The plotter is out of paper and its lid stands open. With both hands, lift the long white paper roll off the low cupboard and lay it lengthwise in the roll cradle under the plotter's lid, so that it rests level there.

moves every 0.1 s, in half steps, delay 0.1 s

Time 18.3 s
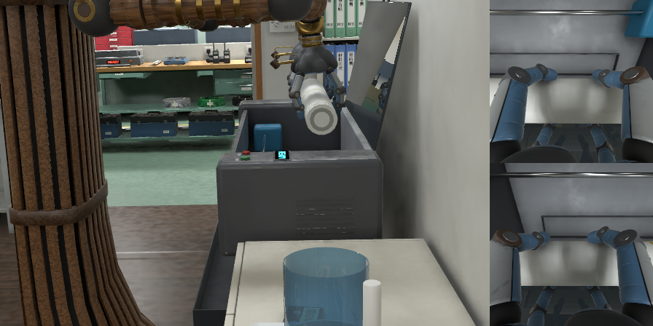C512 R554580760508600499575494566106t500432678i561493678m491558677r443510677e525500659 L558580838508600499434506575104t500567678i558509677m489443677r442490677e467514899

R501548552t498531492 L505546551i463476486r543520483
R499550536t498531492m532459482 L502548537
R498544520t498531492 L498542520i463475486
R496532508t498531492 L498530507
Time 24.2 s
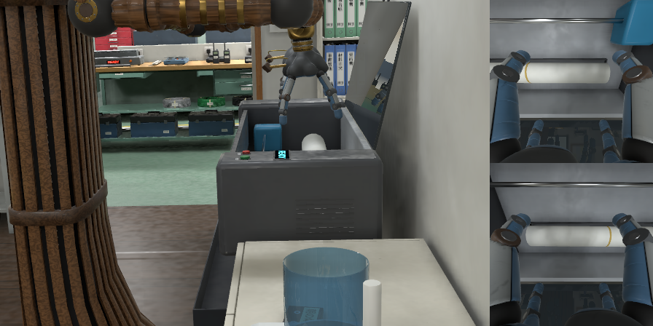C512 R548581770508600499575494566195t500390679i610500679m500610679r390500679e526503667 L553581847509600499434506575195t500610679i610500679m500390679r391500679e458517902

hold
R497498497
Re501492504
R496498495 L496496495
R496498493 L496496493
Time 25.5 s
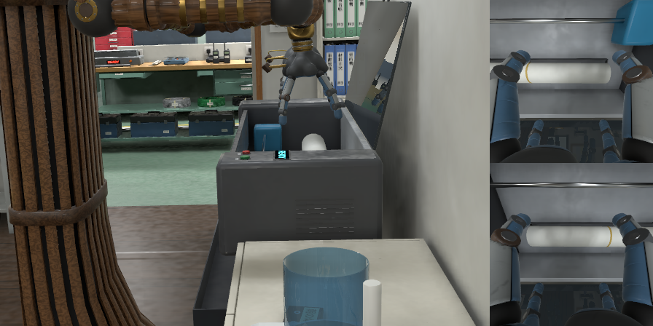C512 R548581769508600499575494566195t500390679i610500679m500610679r390500679e526502667 L553581847509600499434506575195t500610679i610500679m500390679r391500679e458517902

hold
hold
hold
hold
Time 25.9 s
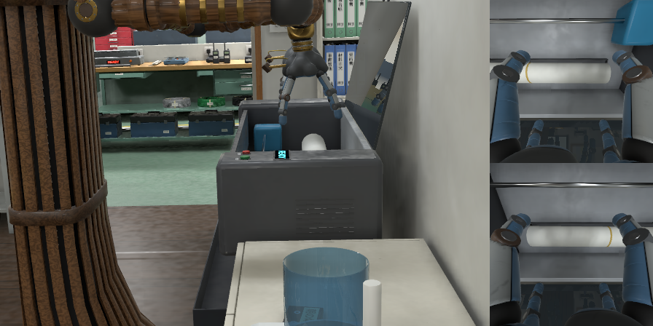C512 R548581769508600499575494566195t500390679i610500679m500610679r390500679e526502667 L553581847509600499434506575195t500610679i610500679m500390679r391500679e458517902

done
